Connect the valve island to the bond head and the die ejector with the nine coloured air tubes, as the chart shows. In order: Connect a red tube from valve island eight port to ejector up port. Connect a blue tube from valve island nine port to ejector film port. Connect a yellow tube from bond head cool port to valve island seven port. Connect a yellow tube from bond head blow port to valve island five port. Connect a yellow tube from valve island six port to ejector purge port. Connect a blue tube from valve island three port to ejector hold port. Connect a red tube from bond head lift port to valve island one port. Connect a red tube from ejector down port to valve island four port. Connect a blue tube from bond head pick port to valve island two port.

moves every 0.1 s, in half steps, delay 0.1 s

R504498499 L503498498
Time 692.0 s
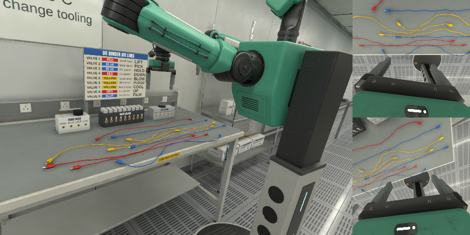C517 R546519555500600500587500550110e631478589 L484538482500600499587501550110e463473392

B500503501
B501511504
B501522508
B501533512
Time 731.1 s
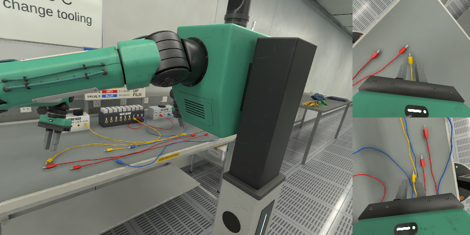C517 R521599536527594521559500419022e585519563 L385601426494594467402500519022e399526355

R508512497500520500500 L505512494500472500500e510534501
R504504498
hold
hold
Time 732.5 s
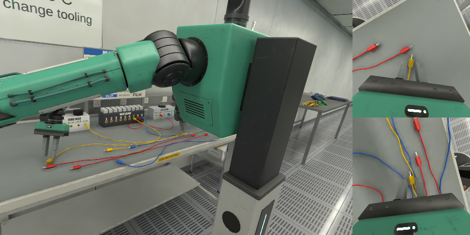C517 R522606535521597512549500413022e591523562 L384607426501594466400500498022e402534355

R500520497494500510500 L501522498e511532509
R500514497498500506500 L501516498
R501508498
L503502500
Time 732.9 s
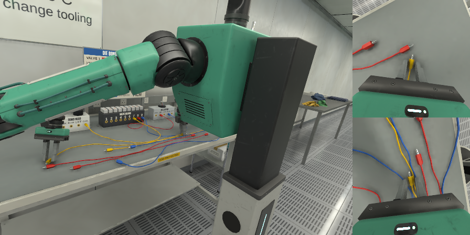C517 R522610535514599508550500413022e596525561 L384612426502594466400500496022e404541356

hold
hold
R501498498500500500478 L501498498500500500478
hold
hold
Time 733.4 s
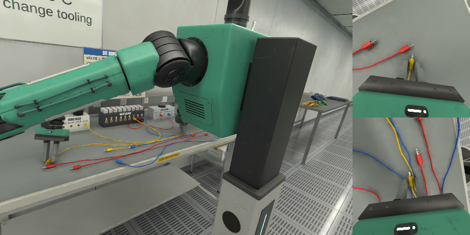C517 R522610535514599508550500413013e596525561 L384612426502594466400500496014e404541356

hold
R503496500 L503494500
R502478501 L503476500
R500462500 L503460500
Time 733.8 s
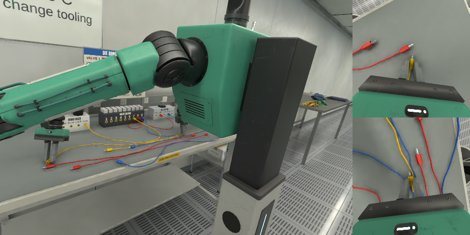C517 R522610535514599508550500413011e596525561 L384612426502594466400500496013e404541356

R501470498 L501468498
L501486498
R503498500
hold
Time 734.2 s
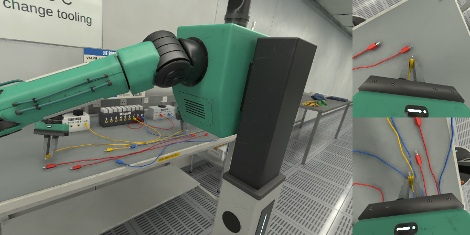C517 R522605535514599508550500413011e597523561 L384607426502594466400500496013e403539355

R503496500500498500500 L503494500502502501500
R500480500500490500500 L500478500502516501500
R495462503500480500500 L496462502500534500500
R474456518500468500500 L490452512499546502500
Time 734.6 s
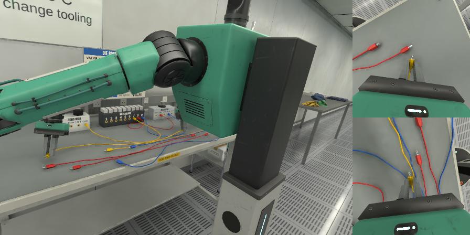C517 R521602535514599509554500416011e597520562 L384604426498594466400500505013e403537354

R453460533500462500500 L481454526499554502500
R434474543500458500500 L466466542500558500500
R423486547500458500500 L457480556500558500500
R418494546500458500500e435486502 L455490564500558500500
